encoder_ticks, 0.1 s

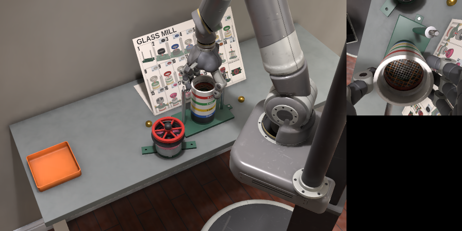R joints -4 18 -34 135 10 37 -41, 388 -173 163, 0 0 -100, 97 -25 0, 87, tips 0 -57 176, 30 45 178, 0 53 178, -30 47 178. Torso joints 772. Base. Camera -72 879 1235, 33 -60 -73, -88 -47 -2
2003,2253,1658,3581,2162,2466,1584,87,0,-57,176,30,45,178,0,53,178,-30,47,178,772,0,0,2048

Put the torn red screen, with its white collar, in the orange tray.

2004,2253,1658,3581,2162,2465,1584,70,0,-40,175,30,36,178,0,39,177,-30,38,177,772,0,0,2048
